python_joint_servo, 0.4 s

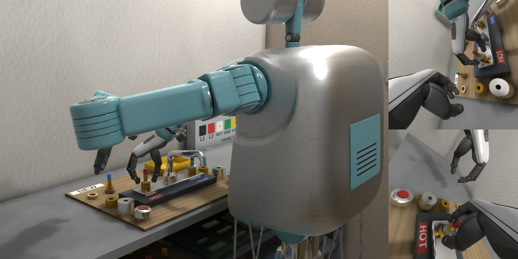R joints 91 -1 -109 87 53 -48 62, 447 139 77, 0 0 -100, 70 71 0, 33, tips 15 23 124, 24 71 126, 6 71 125. L joints 71 72 -75 120 61 -50 3, 477 288 143, 21 20 -96, -69 72 0, 22, tips 15 -28 124, 24 -65 125, 6 -65 125. Torso joints 355. Base. Camera -545 1053 546, 64 -73 -23, -75 -66 0
right.servo_j([1.595, -0.021, -1.903, 1.514, 0.928, -0.835, 1.078])
right.gripper.move(0.033)
right.move_thumb(0.015, 0.023, 0.124)
right.move_index(0.024, 0.071, 0.126)
right.move_middle(0.006, 0.071, 0.125)
left.servo_j([1.243, 1.259, -1.307, 2.097, 1.067, -0.879, 0.048])
left.gripper.move(0.022)
left.move_thumb(0.015, -0.028, 0.124)
left.move_index(0.024, -0.065, 0.125)
left.move_middle(0.006, -0.065, 0.125)
torso.move(0.355)
base.move(0.000, 0.000, 0.000)

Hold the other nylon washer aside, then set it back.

right.servo_j([1.690, -0.005, -1.870, 1.565, 1.023, -0.868, 1.060])
right.move_index(0.023, 0.071, 0.126)
right.move_middle(0.006, 0.070, 0.125)
left.servo_j([1.249, 1.261, -1.303, 2.100, 1.072, -0.885, 0.047])
left.move_middle(0.006, -0.066, 0.125)
torso.move(0.353)
